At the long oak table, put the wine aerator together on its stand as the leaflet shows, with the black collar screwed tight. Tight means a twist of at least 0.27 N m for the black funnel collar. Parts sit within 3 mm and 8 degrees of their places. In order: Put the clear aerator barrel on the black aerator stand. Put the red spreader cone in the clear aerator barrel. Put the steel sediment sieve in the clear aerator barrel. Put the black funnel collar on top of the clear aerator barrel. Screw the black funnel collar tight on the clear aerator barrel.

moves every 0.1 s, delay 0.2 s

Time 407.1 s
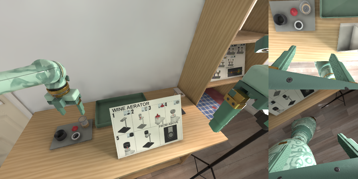C539 R555548278500600501600500501110e622520272 L427597325501600500600499501079e375539274

L483545527
L483545528
L483545528501501501500
L484545527
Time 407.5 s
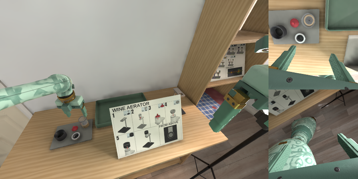C539 R555548278500600501600500501110e622520272 L419620339501600499600499502079e381552279

L485542526
L487533521
L491524515
L495513508
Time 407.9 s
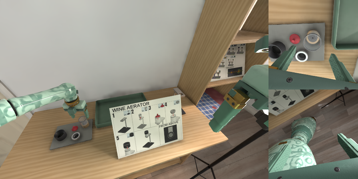C539 R555548278500600501600500501110e622520271 L412637350500600499600500501079e389561285

hold
L500499501
hold
L500499500500500500500
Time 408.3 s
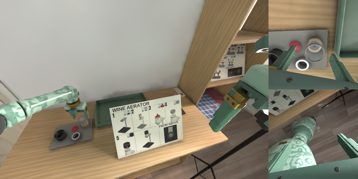C539 R555548278500600501600500501110e622520272 L411641352500600500600500501079e392563286

hold
L501500499
L503506498
L504512497
L503516498
L501517499
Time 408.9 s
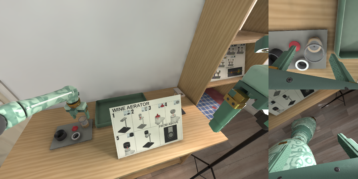C539 R555548278500600501600500501110e622520272 L412642352500600500600500501079e392564286

L501514499
L500508499
L500503499
hold
